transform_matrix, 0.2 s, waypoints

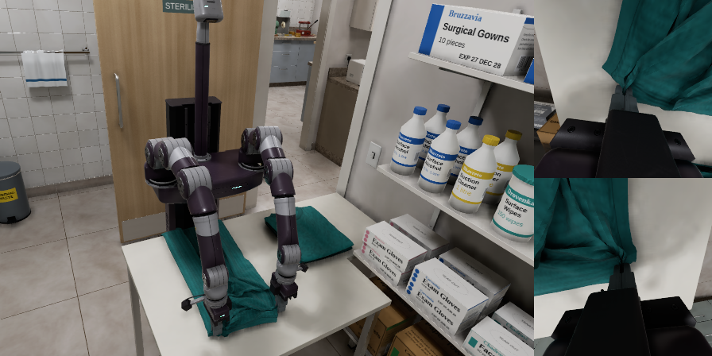R 544 -167 822, 6 3 -100, 100 -1 6, 4. L 550 67 822, 6 -4 -100, -100 0 -6, 5. Base. Camera 1250 -502 1815, -74 47 -48, 49 87 10
right matrix: 0.008 0.998 0.057 0.544 0.999 -0.010 0.032 -0.167 0.033 0.057 -0.998 0.822; gripper: 0.004
left matrix: -0.007 -0.998 0.059 0.550 -0.999 0.004 -0.043 0.067 0.043 -0.059 -0.997 0.822; gripper: 0.005
base: 0.000 0.000 0.000

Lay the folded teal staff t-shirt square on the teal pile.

right matrix: -0.003 0.990 0.141 0.543 1.000 0.001 0.012 -0.168 0.012 0.141 -0.990 0.833; gripper: 0.000
left matrix: -0.010 -0.990 0.143 0.547 -0.999 0.005 -0.036 0.067 0.035 -0.144 -0.989 0.833; gripper: 0.000
